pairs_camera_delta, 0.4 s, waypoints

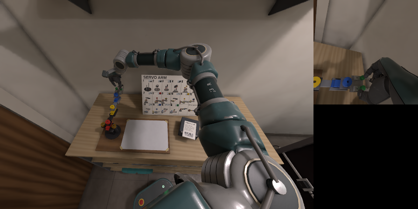R -253 -118 669, 0 64 77, -84 -42 35, 19, tips 15 23 124, 15 71 126, 6 44 74, -9 40 66, -21 39 59. Base. Head -29 50. Camera 685, 0 -64 -77

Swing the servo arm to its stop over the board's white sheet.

position x=-14 y=+27 z=-11 rotation rx=-0.1 ry=-14.3 rz=-17.1 grip=+1 thumb thumb_x=+0 thumb_y=-1 thumb_z=+0 index index_x=+0 index_y=+0 index_z=+0 middle middle_x=+0 middle_y=+0 middle_z=-1 ring ring_x=+0 ring_y=+0 ring_z=+0 little little_x=+0 little_y=+0 little_z=+0 | base forward=+0 left=-1 turn_left=+0.0 | head pan=+0.1 tilt=+0.0
